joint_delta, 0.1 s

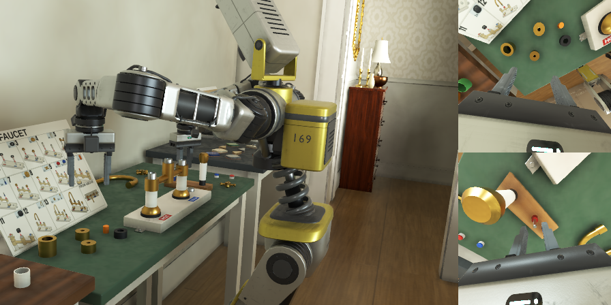R joints 105 60 -121 101 -86 71 -112, 436 -320 85, 0 0 -100, 49 87 0, 29. L joints 123 68 -122 113 -80 84 -6, 391 319 181, 0 0 -100, -74 -68 0, 70. Torso joints 402. Base. Camera -290 1269 502, 32 -92 -20, -94 -34 6

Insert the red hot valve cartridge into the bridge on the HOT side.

R471491496488487472502496 B500500500
